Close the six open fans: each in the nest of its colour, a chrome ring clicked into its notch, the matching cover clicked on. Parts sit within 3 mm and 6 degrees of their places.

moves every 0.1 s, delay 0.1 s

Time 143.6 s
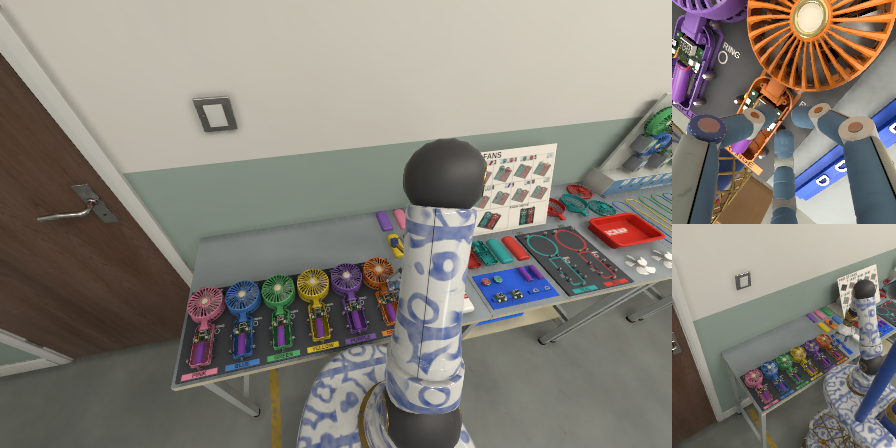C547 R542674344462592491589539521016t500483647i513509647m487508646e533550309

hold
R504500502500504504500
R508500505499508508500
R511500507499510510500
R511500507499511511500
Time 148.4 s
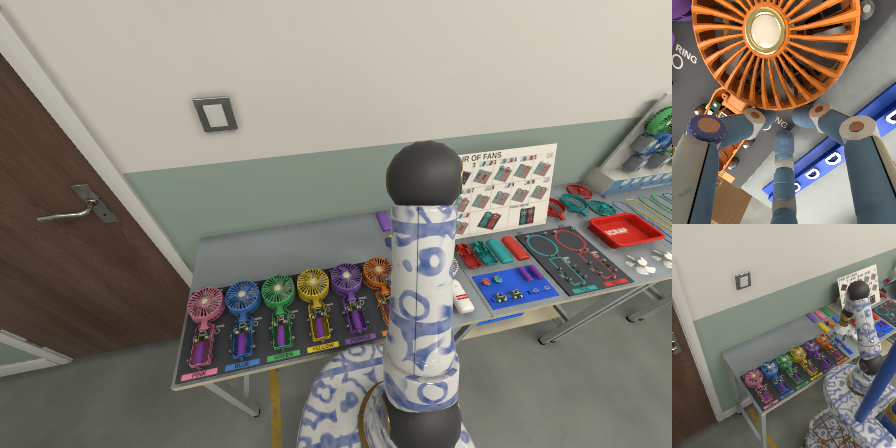C547 R544679350475597492593526526017t500484647i514509646m486508646e528553313

R503501498
hold
R503501498
R503501498
R503501499500501500500
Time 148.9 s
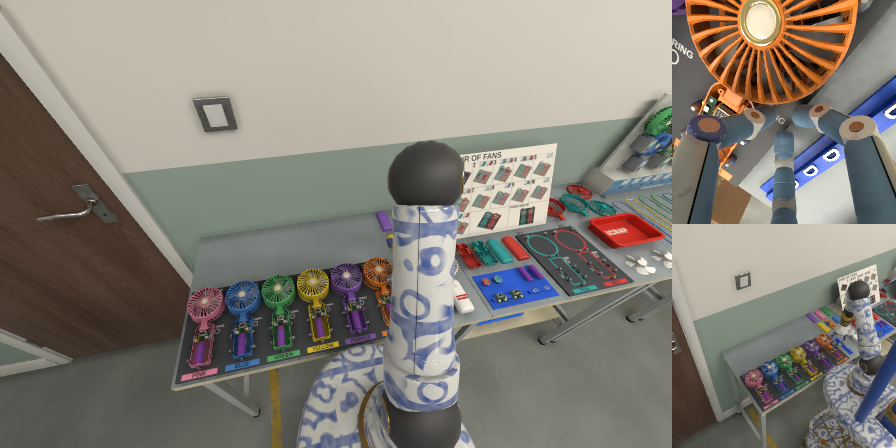C547 R546679350475597492593526526017t500484647i514509646m486508646e529553313

R502501499
R502499498
R503495498
R504491498
R505487497500501500500
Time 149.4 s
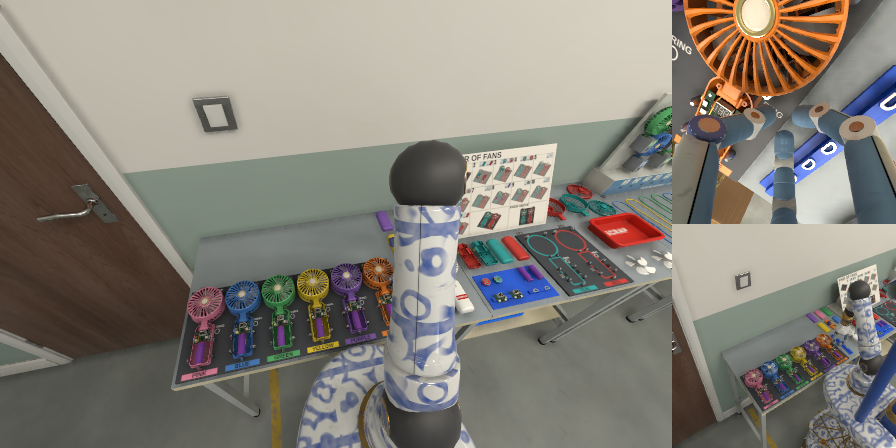C547 R547677350475597492593526525017t500484647i514509646m486508646e529553312

R508483495501502500500
R510481494501503501500
R510481494500504501500
R510481494500504501500
R510481493500503501500
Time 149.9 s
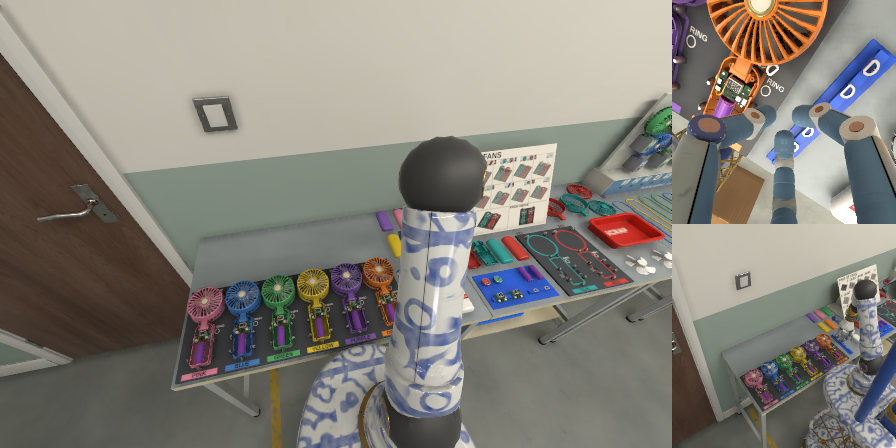C547 R551668348474596494594527520017t500484647i514509646m486508646e530548306

R511480493500503501500
R511480494501504501500
R510481494501504501500
R510481493500504501500
R510481494500504501500
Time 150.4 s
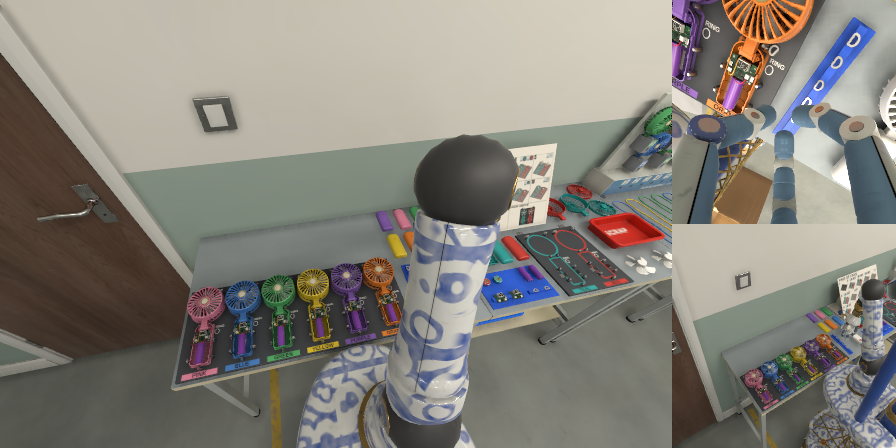C547 R557657345472596498595528514017t500484647i514509646m486508646e532543298

R510481494500504501500
R510481493500504501500
R510481493501504501500
R510481494501504501500
R511480494500504501500
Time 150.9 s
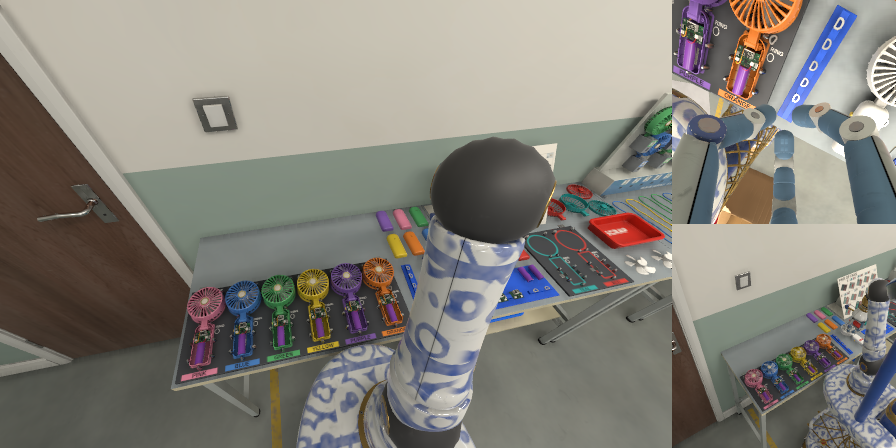C547 R562646342470595501595530507017t500484647i514509646m486508646e534540290

R510480494500504501500
R510480494501505501500
R510481493500505501500
R510481493500504501500
R510481493501504501500
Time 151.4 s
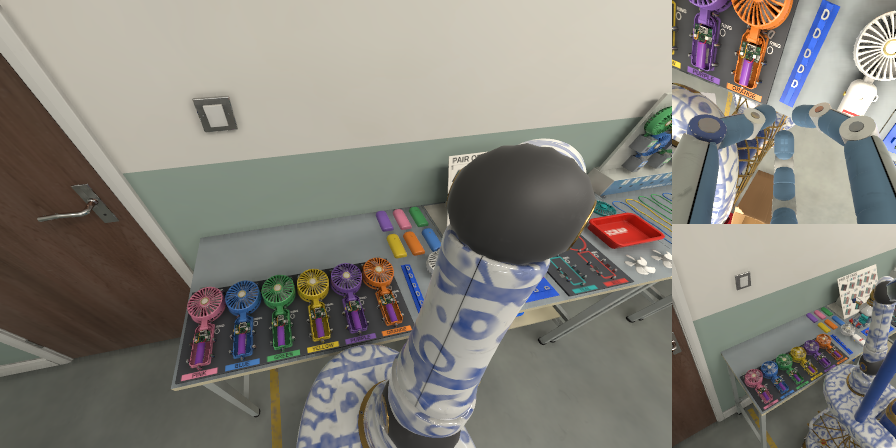C547 R568635340469595504595531499017t500484647i514509646m486508646e535538283

R510481493501505501500
R510481494500505501500
R510481494500505501500
R510480493501505501500
R510481493501504501500
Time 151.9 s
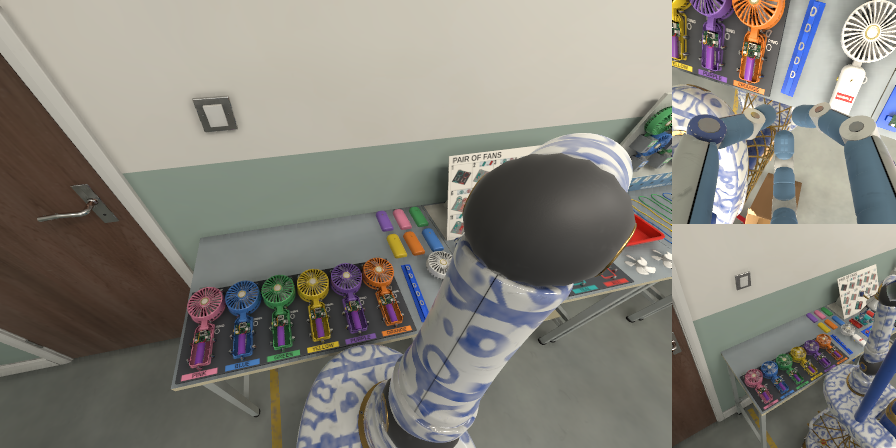C547 R573624337468594508594533491017t500484647i514509646m486508646e536537277

R510481494500504501500
R510481494500505501500
R510481493501505501500
R510481493501505501500
R510481494501505502500
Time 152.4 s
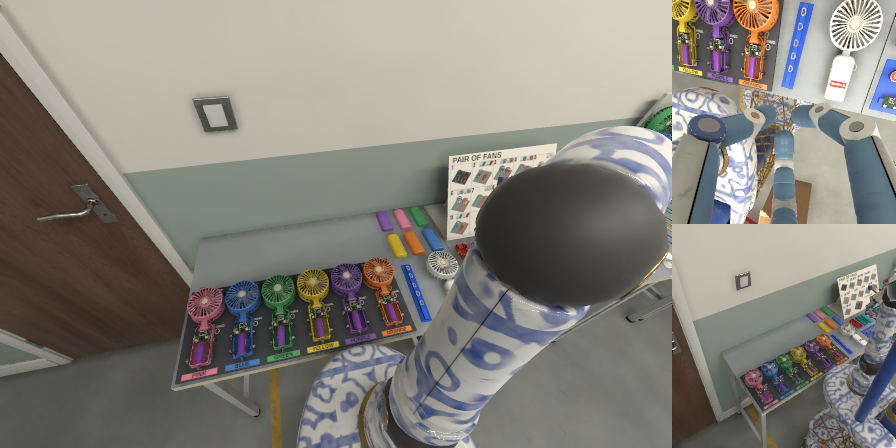C547 R578613335467594512592535483017t500484647i514509646m486508646e537536273

R510481494501505502500
R510481493500505501500
R510481493500505501500
R510481493501505501500
R510481494501505501500
